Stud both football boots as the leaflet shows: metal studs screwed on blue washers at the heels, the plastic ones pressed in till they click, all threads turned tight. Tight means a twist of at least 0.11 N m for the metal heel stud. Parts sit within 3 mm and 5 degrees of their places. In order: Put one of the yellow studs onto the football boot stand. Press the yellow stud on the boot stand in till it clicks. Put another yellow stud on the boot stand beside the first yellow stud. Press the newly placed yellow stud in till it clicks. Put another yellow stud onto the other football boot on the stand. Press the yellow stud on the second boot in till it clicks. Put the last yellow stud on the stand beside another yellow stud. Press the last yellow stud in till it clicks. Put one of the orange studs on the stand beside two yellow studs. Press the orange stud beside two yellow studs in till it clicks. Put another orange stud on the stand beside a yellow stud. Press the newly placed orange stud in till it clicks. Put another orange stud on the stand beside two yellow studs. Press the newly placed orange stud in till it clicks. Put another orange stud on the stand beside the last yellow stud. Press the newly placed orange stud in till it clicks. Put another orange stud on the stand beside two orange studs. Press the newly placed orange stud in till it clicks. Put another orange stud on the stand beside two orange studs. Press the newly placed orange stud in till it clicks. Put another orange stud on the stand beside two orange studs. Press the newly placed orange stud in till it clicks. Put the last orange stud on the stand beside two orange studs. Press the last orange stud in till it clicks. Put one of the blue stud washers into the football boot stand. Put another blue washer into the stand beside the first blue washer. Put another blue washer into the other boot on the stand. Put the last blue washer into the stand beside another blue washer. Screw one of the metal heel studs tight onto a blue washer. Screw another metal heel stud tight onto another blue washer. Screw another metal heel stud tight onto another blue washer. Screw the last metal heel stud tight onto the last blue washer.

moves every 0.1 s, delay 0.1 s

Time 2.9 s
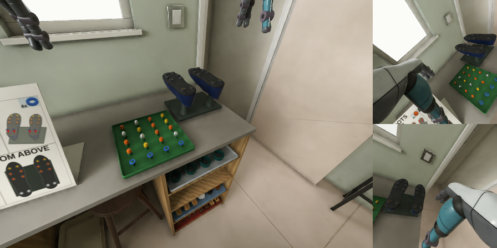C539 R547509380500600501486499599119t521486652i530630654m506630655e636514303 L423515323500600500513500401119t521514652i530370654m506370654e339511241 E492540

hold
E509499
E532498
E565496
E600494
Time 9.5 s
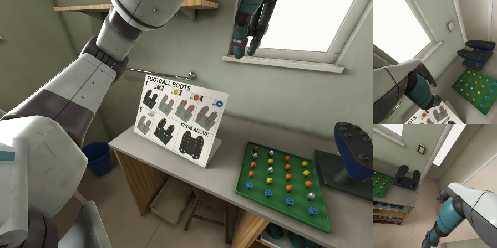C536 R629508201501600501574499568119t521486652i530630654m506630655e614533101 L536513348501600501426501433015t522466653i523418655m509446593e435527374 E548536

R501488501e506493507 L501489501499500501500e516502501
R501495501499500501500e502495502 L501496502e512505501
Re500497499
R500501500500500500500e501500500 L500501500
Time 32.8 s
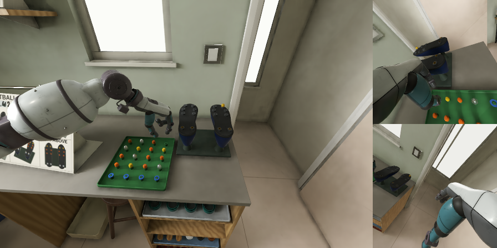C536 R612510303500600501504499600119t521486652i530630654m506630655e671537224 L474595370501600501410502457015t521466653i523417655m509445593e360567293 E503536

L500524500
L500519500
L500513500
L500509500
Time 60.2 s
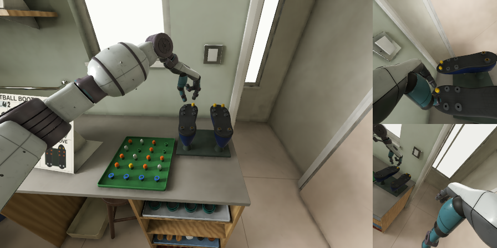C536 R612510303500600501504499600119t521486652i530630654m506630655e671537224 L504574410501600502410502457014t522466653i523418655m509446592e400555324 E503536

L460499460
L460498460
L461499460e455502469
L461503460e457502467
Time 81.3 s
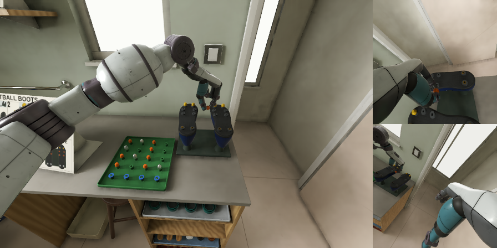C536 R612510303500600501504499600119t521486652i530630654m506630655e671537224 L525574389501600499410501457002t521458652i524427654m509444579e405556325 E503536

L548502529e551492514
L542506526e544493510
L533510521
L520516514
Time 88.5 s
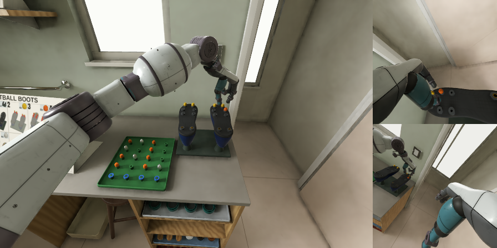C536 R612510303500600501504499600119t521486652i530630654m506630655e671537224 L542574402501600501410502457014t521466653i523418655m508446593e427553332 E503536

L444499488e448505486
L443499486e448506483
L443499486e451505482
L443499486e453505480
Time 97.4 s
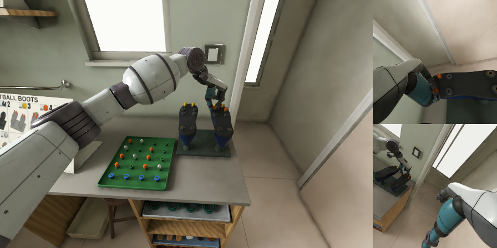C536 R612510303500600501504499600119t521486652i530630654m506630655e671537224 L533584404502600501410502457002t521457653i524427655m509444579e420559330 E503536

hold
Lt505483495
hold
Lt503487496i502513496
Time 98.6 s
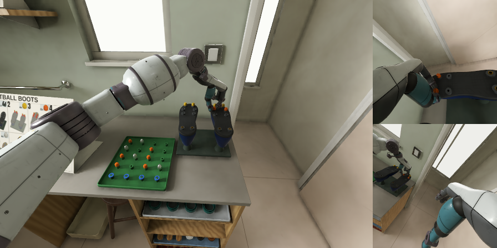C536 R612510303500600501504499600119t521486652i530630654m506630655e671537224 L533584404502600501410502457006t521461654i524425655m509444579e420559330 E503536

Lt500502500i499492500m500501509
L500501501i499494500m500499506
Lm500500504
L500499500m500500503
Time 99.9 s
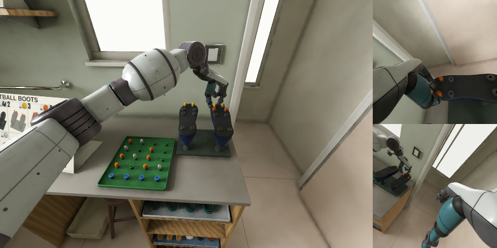C536 R612510303500600501504499600119t521486652i530630654m506630655e671537224 L534579404502600501410502457011t521464654i523420655m509446593e421557330 E503536

Lt500494500i501506500
Lt500494500
Lt500494500i501506500
Lt500495500i501506500
Lt500495500i501506500
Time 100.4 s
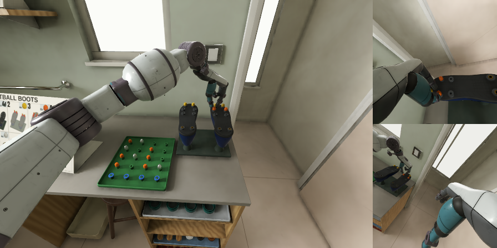C536 R612510303500600501504499600119t521486652i530630654m506630655e671537224 L534579404502600501410502457002t522458654i524426655m509446593e421557330 E503536

Lt500494500i501506500
Lt500494500i501506500
L500501500t500497499i500504499
L500503501t501488496i502512496m500500498
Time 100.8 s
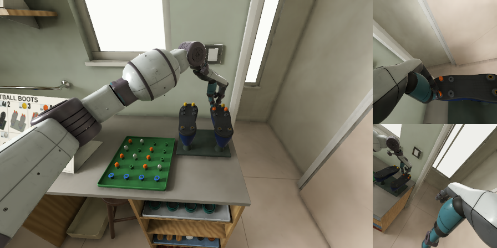C536 R612510303500600501504499600119t521486652i530630654m506630655e671537224 L534579404502600501410502457000t522452654i525432656m509446593e421557330 E503536

L500506501t501487496i502513496m500501496e498500499
L500508500t501487496i502513496
L499510500t502478492i503522491m500500496
L500513501t501491497i501507497m500500496
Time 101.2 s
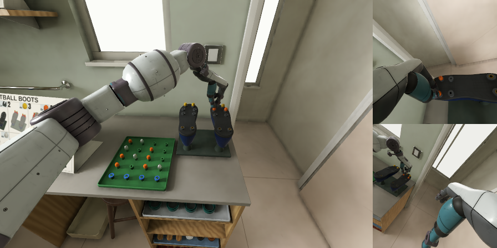C536 R612510303500600501504499600119t521486652i530630654m506630655e671537224 L534581405502600501410502457000t521450653i526436655m509446589e421557330 E503536

L500514501t501490497i500508497
L500514501t502477491i502522491m500499497
Lt503473489i504526489m500500497
Lt504476491i505524490m500500496
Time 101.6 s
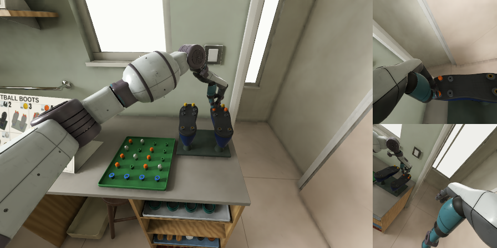C535 R612510303500600501504499600119t521486652i530630654m506630655e671537224 L534581405502600501410503457000t521449653i525435655m509446585e421558331 E503536

Lt502492498i501506498m500499498
L499512502m500499500
L499506502t502498499i500500499m500500504
L499498502t502509500i499490500m500500507
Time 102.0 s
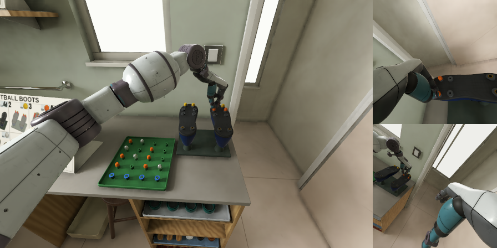C535 R612510303500600501504499600119t521486652i530630654m506630655e671537224 L534581405502600501410503457000t520450653i525435655m509445582e421558331 E503536

L499492502t501516500i498483500m500500508
L497486500t501516500m500500507
L489483494i499491500
L479485489t500504500
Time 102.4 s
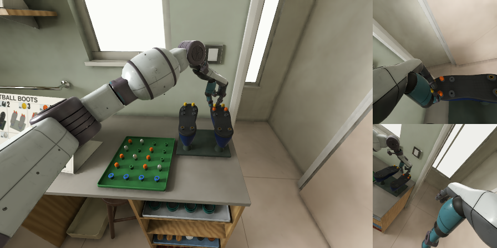C536 R612510303500600501504499600119t521486652i530630654m506630655e671537223 L533578404502600501410502457010t521463653i523420655m509445591e421556330 E503536

L466490484e465498491
L457495481e455501486
L451498479e451505482
L450499477e452506480
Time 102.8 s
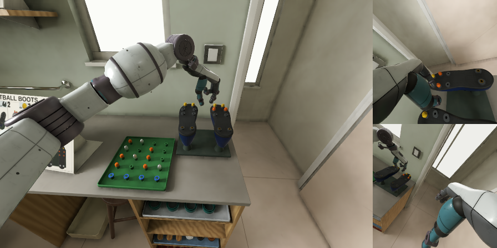C536 R612510303500600501504499600119t521486652i530630654m506630655e671537224 L523574400501600502410502457015t521467653i523418655m509445593e408555327 E503536

L450499477e453505478
L450499477e454503476
L450499477
L450499477
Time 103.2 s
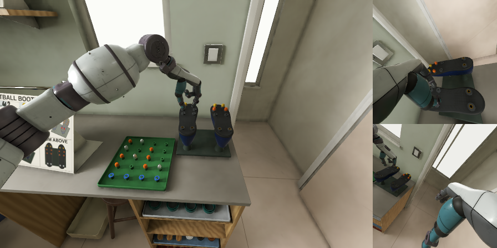C536 R612510303500600501504499600119t521486652i530630654m506630655e671537224 L503573390502600502410503457015t521467653i523418655m509445593e388557318 E503536

L450502478
L451507478
L455518480e462505467
L461530483
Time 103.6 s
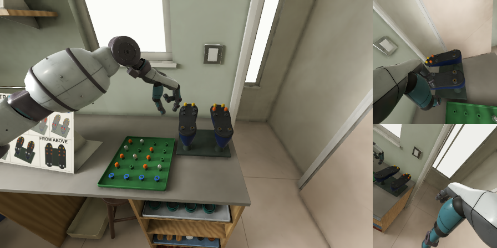C536 R612510303500600501504499600119t521486652i530630654m506630655e671537224 L482573381502600502410502457015t521467653i523418655m509445593e370559305 E503536

L469541487
L476548489
L479549491
L482546492e485512478
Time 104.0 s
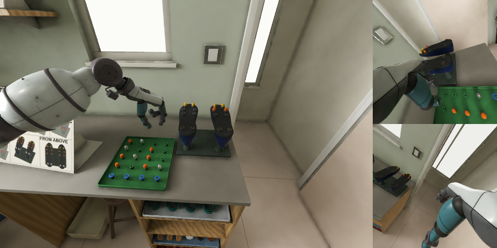C536 R612510303500600501504499600119t521486652i530630654m506630655e671537224 L466589373502600501410502457015t521467653i523418655m509445593e359565292 E503536

L486538494e488509482
L490530495e492507487
L495524497
L498518499
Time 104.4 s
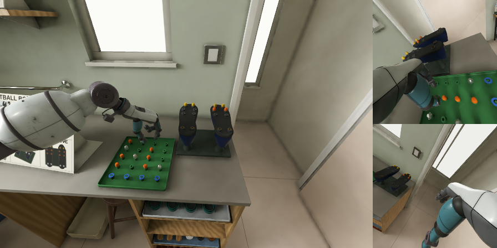C536 R612510303500600501504499600119t521486652i530630654m506630655e671537224 L460606371502600501410502457015t521467653i523418655m509445593e354569285 E503536

L500513500
L500508501
L500504500
hold
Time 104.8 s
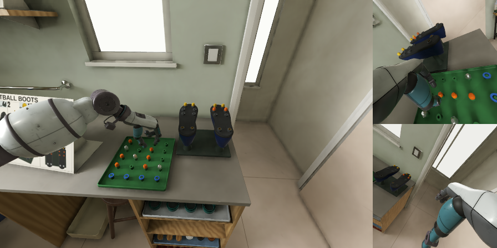C536 R612510303500600501504499600119t521486652i530630654m506630655e671537224 L460612370502600501410502457015t521467653i523418655m509445593e354571284 E503536

hold
hold
hold
L500507500t500497500i500502500
L500514501t501491498i501508498m500500498
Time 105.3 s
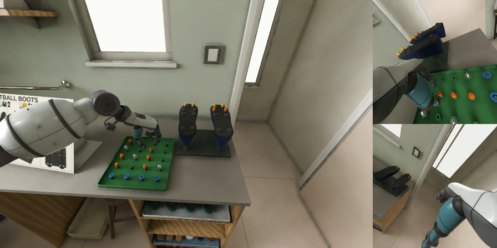C536 R612510303500600501504499600119t521486652i530630654m506630655e671537224 L460612370502600501410502457015t521467653i523418655m509445593e353571283 E503536

L500516500t500497499i500503499m499500500
L500513500t500501500i500499500
L500509500t499503501m500500501
L500507500
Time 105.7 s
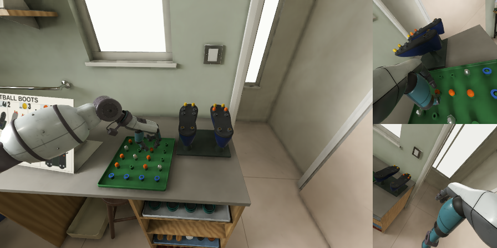C536 R612510303500600501504499600119t521486652i530630654m506630655e671537224 L460618370502600501410502457010t522463653i523421654m508445593e354574283 E503536

hold
hold
L500500500
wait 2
Lt500496500i500502500
Lt500495500i500503500
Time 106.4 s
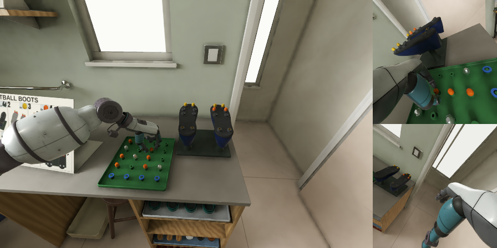C536 R612510303500600501504499600119t521486652i530630654m506630655e671537224 L460619370502600501410502457011t521464653i523420654m509445593e354574283 E503536

Lt500495500
Lt500496500i500503500
Lt500496500i500503500
Lt500501500i500503500
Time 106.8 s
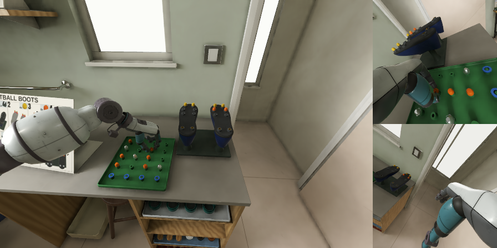C536 R612510303500600501504499600119t521486652i530630654m506630655e671537224 L460619370502600501410502457004t521459653i524424655m509445593e354574283 E503536

Li500504501
Lt500496499i500502499
Lt501489498i501506498m500500497
Lt501490498i501504498m500501496
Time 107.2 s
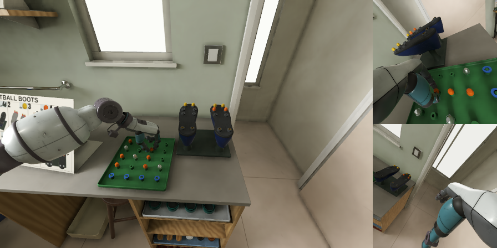C536 R612510303500600501504499600119t521486652i530630654m506630655e671537224 L460619370502600501410502457003t521459653i524426655m509445593e354574283 E503536

Li501506498m500500496
Lm500500496
Lt501492498i501507498m500500496
Lm500500496
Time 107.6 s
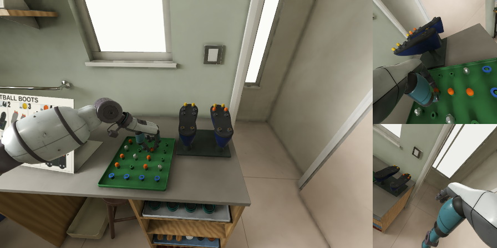C536 R612510303500600501504499600119t521486652i530630654m506630655e671537224 L459619370502600501410502457001t521457653i524425654m509445587e354574283 E503536

Li501507498m500500496
Lt501491497i501508498m500500496
L500498500m500500496
L500494500t501491497m500500497
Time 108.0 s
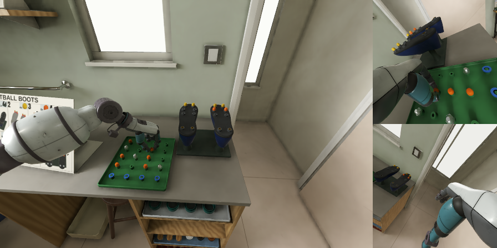C536 R612510303500600501504499600119t521486652i530630654m506630655e671537224 L459619370502600501410502457001t521457653i524425655m509445582e354574283 E503536

L500489500i501509497m500499497
L501485500t501490497
L503477502i502510497e500490505
L506466504e503486510
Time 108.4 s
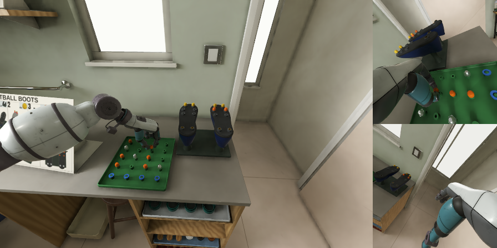C536 R612510303500600501504499600119t521486652i530630654m506630655e671537224 L460614370502600501410502457001t521456653i524425655m509444579e354573283 E503536

L510456507
L515451511t501489497i501511497
L518449513
L520448514e519482527
